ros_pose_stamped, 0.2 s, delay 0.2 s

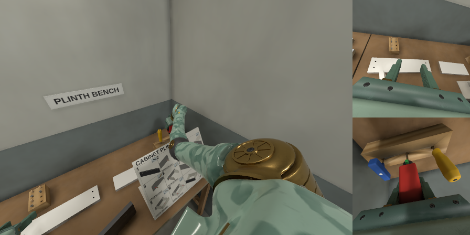R 553 -607 183, 52 -12 -84, 24 97 1, 42. L 573 118 218, 74 -38 -56, -45 -90 2, 50. Base. Head -53 32. Camera 86 -72 701, 51 -68 -53, -80 -60 0
right_pose: {position: {x: 0.5527, y: -0.6070, z: 0.1830}, orientation: {x: 0.118, y: 0.953, z: -0.031, w: 0.277}}
right_gripper: {position: 0.0418}
left_pose: {position: {x: 0.5728, y: 0.1179, z: 0.2182}, orientation: {x: 0.862, y: -0.198, z: 0.453, w: 0.115}}
left_gripper: {position: 0.0497}
base: {forward: 0.0000, left: 0.0000, turn_left: 0.000}
head: {pan: -0.923, tilt: 0.557}

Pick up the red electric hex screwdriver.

right_pose: {position: {x: 0.5517, y: -0.6060, z: 0.2299}, orientation: {x: 0.118, y: 0.953, z: -0.031, w: 0.279}}
right_gripper: {position: 0.0316}
left_pose: {position: {x: 0.5724, y: 0.1185, z: 0.2179}, orientation: {x: 0.862, y: -0.198, z: 0.453, w: 0.115}}
base: {forward: -0.0001, left: -0.0001, turn_left: 0.000}
head: {pan: -0.921, tilt: 0.558}
